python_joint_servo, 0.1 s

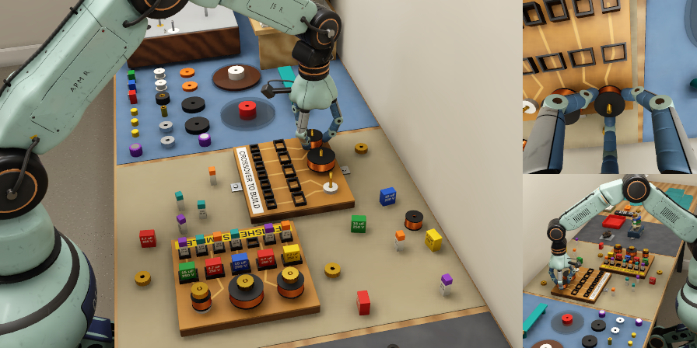R joints -20 34 82 -4 55 -29, 517 191 46, -2 0 -100, 64 77 -1, 36, tips 0 -27 147, 23 13 146, -22 13 146. Torso joints 162. Base. Camera 224 -832 809, 14 77 -63, 98 -21 -5
arm.servo_j([-0.342, 0.586, 1.424, -0.070, 0.965, -0.499])
arm.gripper.move(0.036)
arm.move_thumb(0.000, -0.027, 0.147)
arm.move_index(0.023, 0.013, 0.146)
arm.move_middle(-0.022, 0.013, 0.146)
torso.move(0.162)
base.move(0.000, 0.000, 0.000)

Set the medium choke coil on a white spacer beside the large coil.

arm.servo_j([-0.342, 0.588, 1.422, -0.070, 0.965, -0.500])
arm.gripper.move(0.023)
arm.move_thumb(0.000, -0.028, 0.147)
arm.move_index(0.022, 0.013, 0.146)
arm.move_middle(-0.021, 0.013, 0.146)
